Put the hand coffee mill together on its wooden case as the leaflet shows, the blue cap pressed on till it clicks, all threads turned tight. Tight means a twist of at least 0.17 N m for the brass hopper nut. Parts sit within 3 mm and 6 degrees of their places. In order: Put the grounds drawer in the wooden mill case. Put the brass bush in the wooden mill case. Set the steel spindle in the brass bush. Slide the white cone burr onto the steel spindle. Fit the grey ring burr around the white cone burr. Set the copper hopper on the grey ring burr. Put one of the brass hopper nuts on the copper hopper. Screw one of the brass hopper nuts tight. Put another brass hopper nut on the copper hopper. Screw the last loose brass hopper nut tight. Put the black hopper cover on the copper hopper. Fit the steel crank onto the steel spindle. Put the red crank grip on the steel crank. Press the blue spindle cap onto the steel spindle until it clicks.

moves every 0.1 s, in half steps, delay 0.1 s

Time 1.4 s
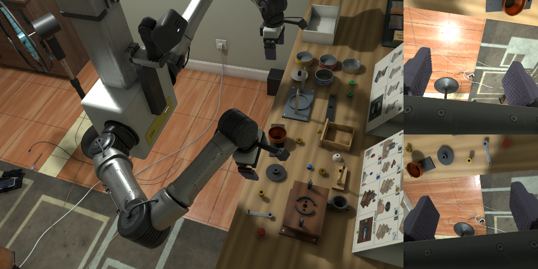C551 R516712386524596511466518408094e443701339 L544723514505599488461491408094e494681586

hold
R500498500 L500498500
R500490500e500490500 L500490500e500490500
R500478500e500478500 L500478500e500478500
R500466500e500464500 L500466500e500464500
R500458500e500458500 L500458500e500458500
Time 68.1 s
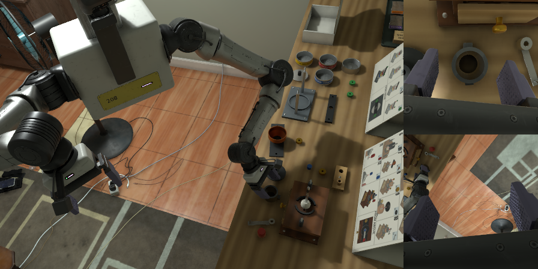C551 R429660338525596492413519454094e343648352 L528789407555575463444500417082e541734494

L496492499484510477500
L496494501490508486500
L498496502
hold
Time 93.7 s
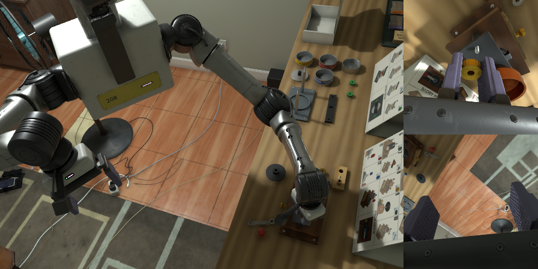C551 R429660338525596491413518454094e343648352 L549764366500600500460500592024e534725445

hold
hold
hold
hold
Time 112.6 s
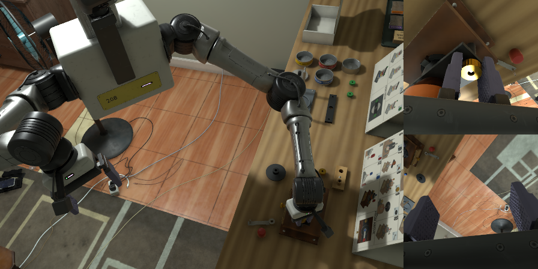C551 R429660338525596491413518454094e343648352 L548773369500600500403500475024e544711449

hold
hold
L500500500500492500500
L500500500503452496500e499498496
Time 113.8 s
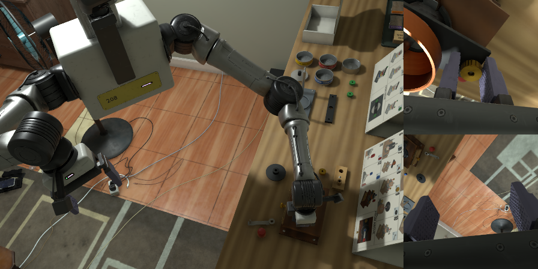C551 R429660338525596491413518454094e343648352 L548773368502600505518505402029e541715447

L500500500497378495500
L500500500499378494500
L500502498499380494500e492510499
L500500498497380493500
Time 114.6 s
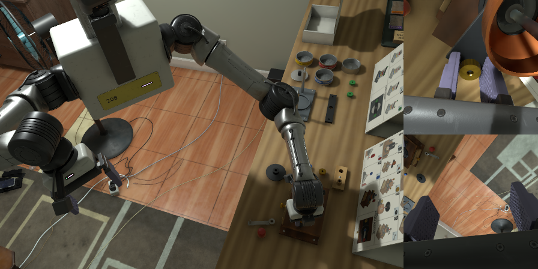C551 R429660338525596491413518454094e343648352 L548773368502600505594497534029e537721447

L500500500499380494500e492512499
L502500500497380493500
L502500502497380493500
L500500502497380495500
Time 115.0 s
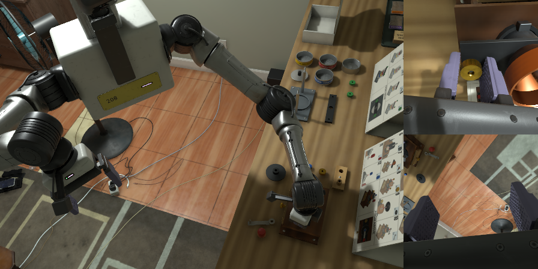C551 R429660338525596491413518454094e343648352 L548773368502600505536494593029e535724447

L498500500497380495500
L500500500497380495500
L500500500495378495500e485518504
L498500500492378499500
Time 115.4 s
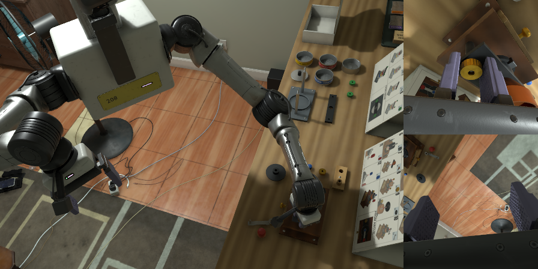C551 R429660338525596491413518454094e343648352 L548773368501600504452497588029e532729447

L498500500492388501500
L498500502494428501500
L500500500498472500500
L502500500
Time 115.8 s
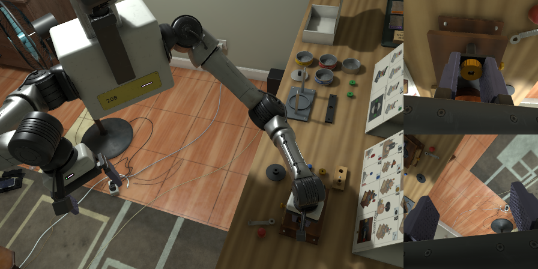C551 R429660338525596491413518454094e343648352 L548773368500600500409500541029e529732448

hold
L500500500500500500471
hold
hold
hold
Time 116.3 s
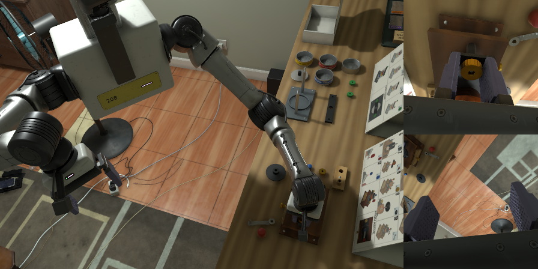C551 R429660338525596491413518454094e343648352 L548773368500600500409500540029e529732448

hold
hold
L502500500500508500500
L502500498500548500500
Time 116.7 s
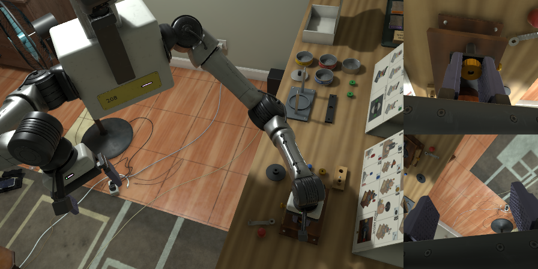C551 R429660338525596491413518454094e343648352 L548773369500600500409500541024e529732448

L502500498500592500500
L502500498500616500500
L502500498500620500500e523476506
L500500498500622500500
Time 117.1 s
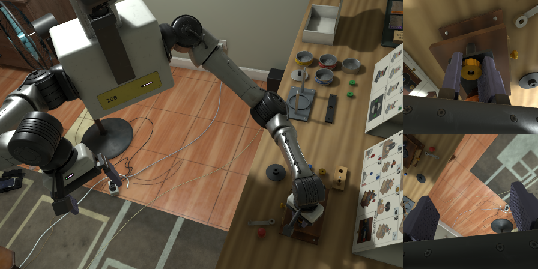C551 R429660338525596491413518454094e343648352 L548773368500600500451500587024e533728449

L500500498500622500500
L500500498500622500500
L500500498500620500500
L500500500500620500500
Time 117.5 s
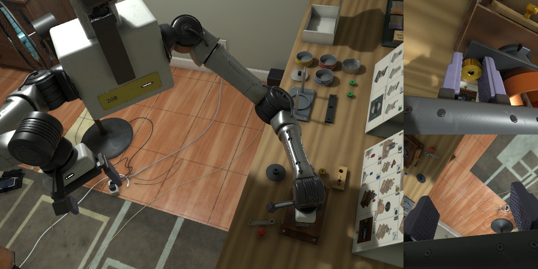C551 R429660338525596491413518454094e343648352 L548773368500600500535500594024e536725449

L500500500500620500500e516478503
L500500500500622500500
L500500500500620500500
L500500500500622500500
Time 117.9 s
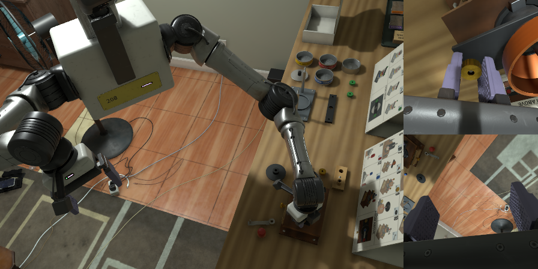C551 R429660338525596491413518454094e343648352 L548773368500600500594500534024e539721449

L500500500500620500500
L500500500500620500500
L500500500500620500500
L502500500500622500500e510480500
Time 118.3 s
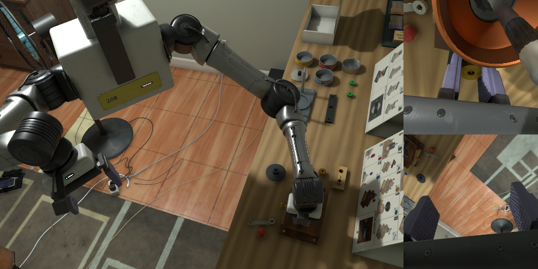C551 R429660338525596491413518454094e343648352 L548773368500600500587500451024e541718449

L502500500500622500500
L502500500500622500500
L502500500500620500500
L502500500500620500500
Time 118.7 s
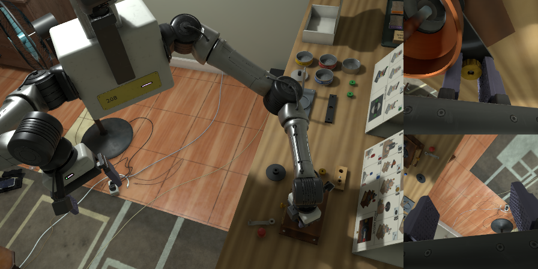C551 R429660338525596491413518454094e343648352 L547773368500600500518500402024e542715449

L502500500500620500500
L502500500500620500500
L502500500500620500500e507484497
L502500500500620500500
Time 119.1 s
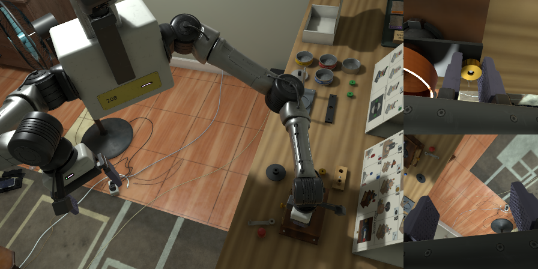C551 R429660338525596491413518454094e343648352 L547773369500600500430500429024e543712449

L502500500500612500510
L502500498498572500505
L502500498498530500500
hold
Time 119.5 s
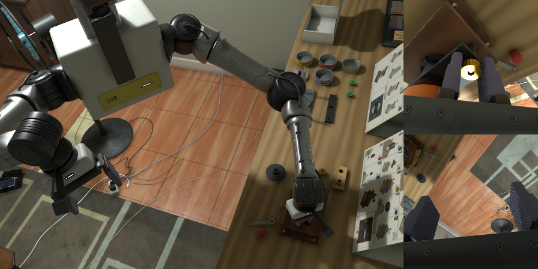C551 R429660338525596491413518454094e343648352 L548773368500600500403500475033e544711449

hold
hold
L500500500502492500500
L500500500504452499500
L498500500507408495500
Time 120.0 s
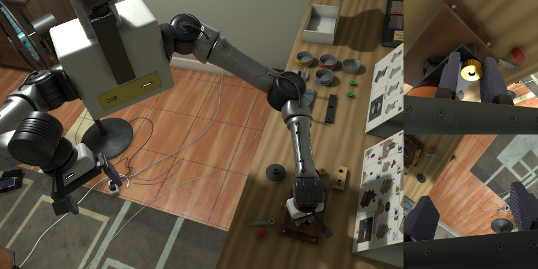C551 R429660338525596491413518454094e343648352 L548773369500600501404500471029e544711448

L498500500505386493500
L500500500503382494500e493504493
L500500500501382494500
L500500500499380494500
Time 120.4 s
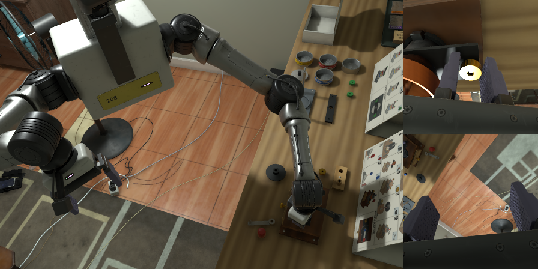C551 R429660338525596491413518454094e343648352 L548773368502600505455505411029e542712447

L498502500497380493500
L500500500497380495500
L500500498499382496500
L502500498499382494500
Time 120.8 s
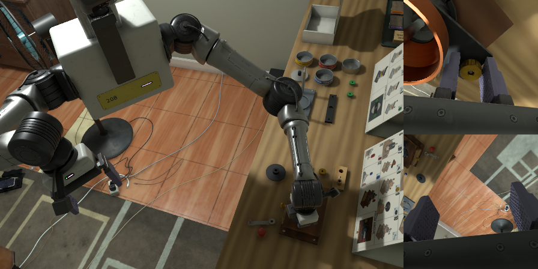C551 R429660338525596491413518454094e343648352 L548773368502600505538504407029e540716447

L500500500497382493500e498508500
L500500500497380493500
L502500500497382495500
L500500498497380495500
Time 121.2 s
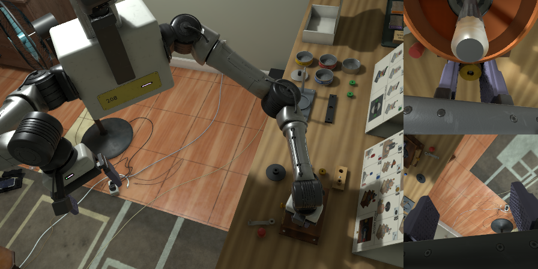C551 R429660338525596492413519454094e343648352 L548773368502600505594500467029e539718447

L500500500499380494500
L500500502499380494500
L502500500497382493500
L502500500497382495500
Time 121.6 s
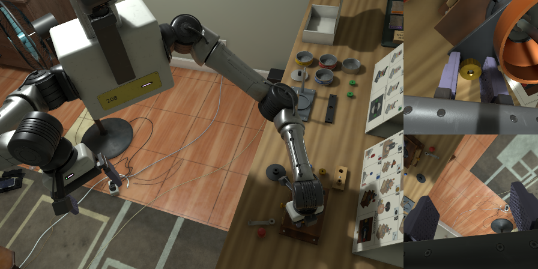C551 R429660338525596491413518454094e343648352 L548773368502600505587496550029e537722447

L500500500497382495500e492512501
L500500502499382494500
L500500500499380494500
L500500500497380493500
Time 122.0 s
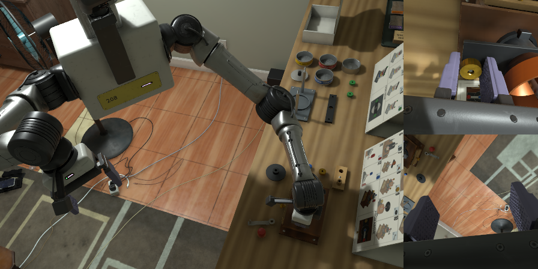C551 R429660338525596491413518454094e343648352 L548773368502600505520494598029e534725446

L500500502497380493500
L500500502497382495500
L498500500495382495500e486518502
L498500500494382497500
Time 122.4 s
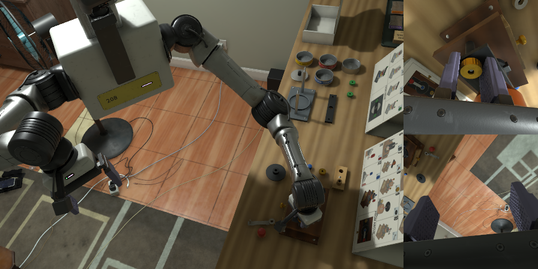C551 R429660338525596491413518454094e343648352 L548773368501600505439497579029e531729447

L498500500494382499500
L498502500492390501500
L500500500494428499500
L500500502498472500500
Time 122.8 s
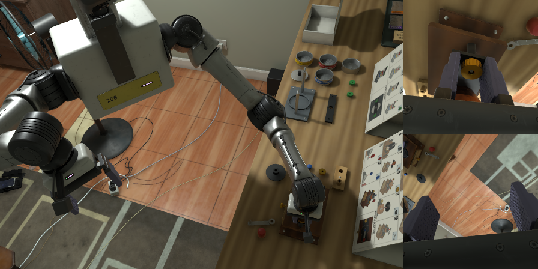C551 R429660338525596491413518454094e343648352 L548773368500600500401500512029e527734447

hold
L500500500500500500500
hold
L500500500500500500471
hold
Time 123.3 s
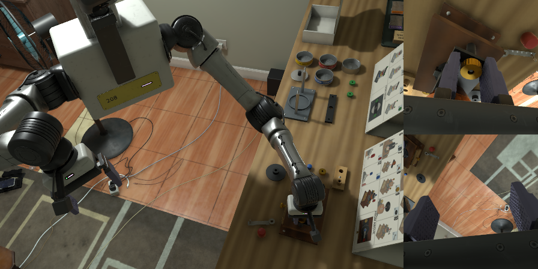C551 R429660338525596491413518454094e343648352 L548773369500600500400500506029e527734447

hold
hold
hold
hold
L500500500500508500500
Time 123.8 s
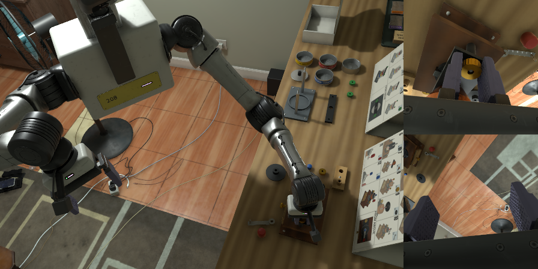C551 R429660338525596491413518454094e343648352 L548773369500600500400500506024e527734447

L502500500500548500500
L502500498500590500500e523482506
L502500498500614500500
L502500498500618500500
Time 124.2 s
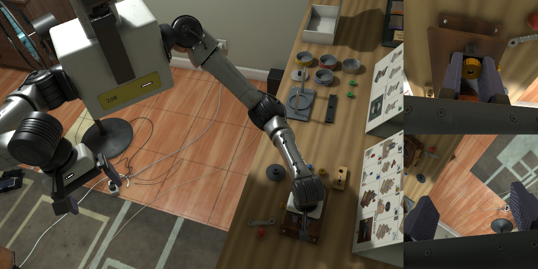C551 R429660338525596492413518454094e343648352 L548773368500600500424500564024e531731448

L502500498500618500500
L500500498500618500500
L500500498500618500500e520476503
L500500498500618500500
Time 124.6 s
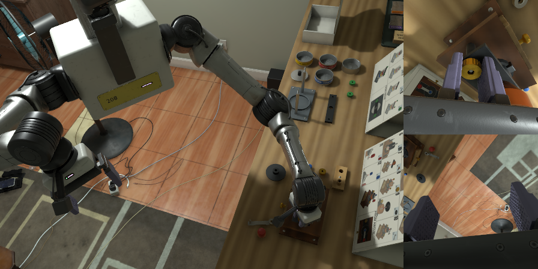C551 R429660338525596491413518454094e343648352 L548773368500600500487500599024e534727449

L500500498500618500500
L500500498500618500500
L500500498500618500500
L500500500500618500500
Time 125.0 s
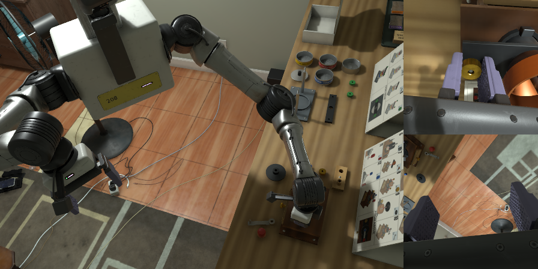C551 R429660338525596491413518454094e343648352 L548773368500600500566500575024e537723449

L500500500500618500500e514478500
L500500500500618500500
L500500500500618500500
L500500500500618500500
